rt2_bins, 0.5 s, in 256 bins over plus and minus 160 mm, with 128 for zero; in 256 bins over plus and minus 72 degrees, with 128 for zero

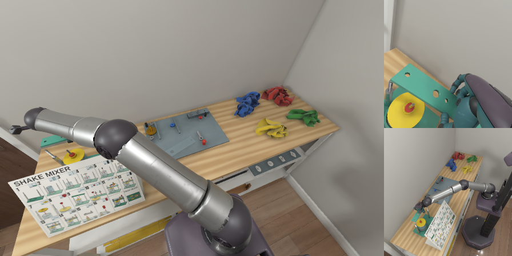R 646 476 254, -1 1 -100, 100 3 -1, 27, tips 16 19 107, 17 76 108, 6 45 62, -10 43 56, -22 42 51. Base. Camera 16 128 833, 61 -25 -75, -37 -93 0

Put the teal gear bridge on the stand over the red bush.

0 118 134 118 128 128 123 225 128 128 128 128 128 128 128 128 128 128 128 128 128 128 128 128 128 128
